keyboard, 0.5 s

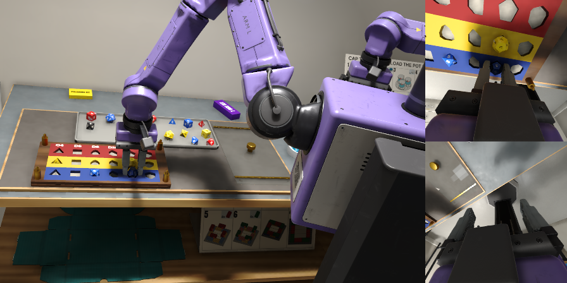R 448 405 963, 0 100 0, 99 0 -15, 94. L -87 624 870, 0 100 1, 98 -1 21, 26. Base. Camera 1519, 10 50 86, 98 -19 0

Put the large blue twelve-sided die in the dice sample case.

L> f3 z15
